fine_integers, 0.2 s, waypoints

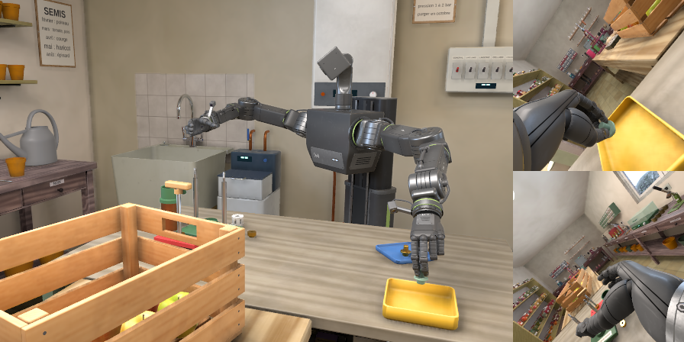R 572 -159 1141, 4 100 -7, 100 -4 0, 75, tips 13 -5 104, 17 83 105, 3 83 105, -11 83 102, -23 82 89. L 492 780 926, 12 27 -96, -79 -55 -25, 4, tips 13 -29 105, 21 -46 105, 5 -44 106, -8 -36 48, -18 -35 44. Base. Camera 1214 1360 1302, -49 -85 -20, -87 49 1
57195,-15939,114099,-12927,-12380,-12018,7485,1284,-458,10406,1735,8252,10503,293,8322,10527,-1050,8294,10238,-2294,8165,8904,49189,78036,92649,-25357,12922,198,397,1252,-2850,10470,2062,-4639,10545,490,-4376,10575,-826,-3637,4762,-1777,-3500,4350,0,0,0

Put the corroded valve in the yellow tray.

57165,-15978,114109,-12908,-12376,-12022,7517,1292,-449,10409,1740,8257,10501,289,8386,10552,-1054,8378,10168,-2322,8288,8842,49366,78637,91564,-25297,12823,187,0,1348,-3855,10163,1882,-3999,10309,466,-3953,10439,-832,-3649,4730,-1746,-3504,4355,7,-7,0
